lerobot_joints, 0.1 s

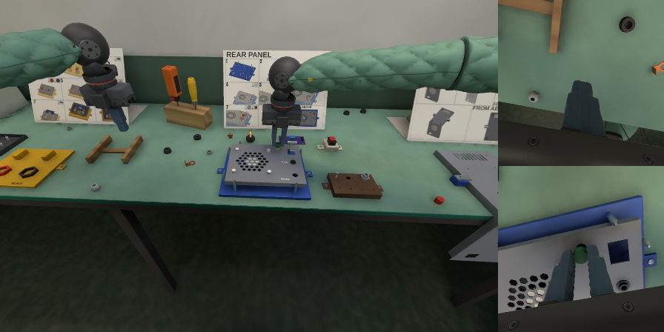R joints 106 35 -105 110 -80 80 -107, 711 -59 77, 0 0 -100, 0 -100 0, 16. L joints 111 70 -102 117 100 -93 47, 659 402 149, 0 0 -100, 0 -100 0, 0. Torso joints 482. Base. Head 3 41. Camera 145 7 469, 75 4 -66, 5 -100 0
{"right_j1.pos": 105.7, "right_j2.pos": 34.7, "right_j3.pos": -105.0, "right_j4.pos": 109.9, "right_j5.pos": -80.1, "right_j6.pos": 80.1, "right_j7.pos": -107.3, "right_grip.pos": 14, "left_j1.pos": 111.4, "left_j2.pos": 69.6, "left_j3.pos": -102.3, "left_j4.pos": 116.6, "left_j5.pos": 99.7, "left_j6.pos": -93.3, "left_j7.pos": 46.8, "left_grip.pos": 0, "t1.pos": 482.2, "forward.pos": 0.0, "left.pos": 0.0, "turn_left.pos": 0.0, "pan.pos": 3.0, "tilt.pos": 41.0}

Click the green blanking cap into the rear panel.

{"right_j1.pos": 105.4, "right_j2.pos": 34.6, "right_j3.pos": -105.1, "right_j4.pos": 109.8, "right_j5.pos": -80.4, "right_j6.pos": 79.9, "right_j7.pos": -107.4, "right_grip.pos": 0, "left_j1.pos": 111.4, "left_j2.pos": 69.5, "left_j3.pos": -102.3, "left_j4.pos": 116.6, "left_j5.pos": 99.7, "left_j6.pos": -93.3, "left_j7.pos": 46.8, "left_grip.pos": 0, "t1.pos": 482.2, "forward.pos": 0.0, "left.pos": 0.0, "turn_left.pos": 0.0, "pan.pos": 3.1, "tilt.pos": 41.0}
